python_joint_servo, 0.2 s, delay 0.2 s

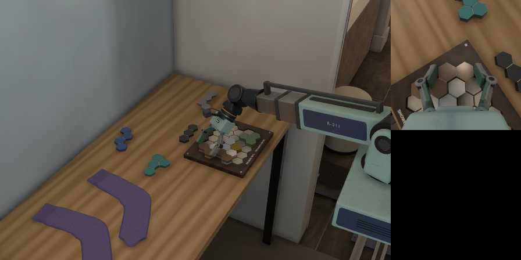R joints 18 76 67 67 40 -70 92, 673 -57 38, 33 53 -79, 85 -52 0, 77. Torso joints 692. Base. Camera 41 1274 1194, 37 -72 -59, -89 -46 0
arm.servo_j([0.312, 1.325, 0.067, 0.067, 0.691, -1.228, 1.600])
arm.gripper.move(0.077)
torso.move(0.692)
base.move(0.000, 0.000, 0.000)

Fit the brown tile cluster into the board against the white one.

arm.servo_j([0.311, 1.314, 0.068, 0.068, 0.693, -1.220, 1.594])
arm.gripper.move(0.066)
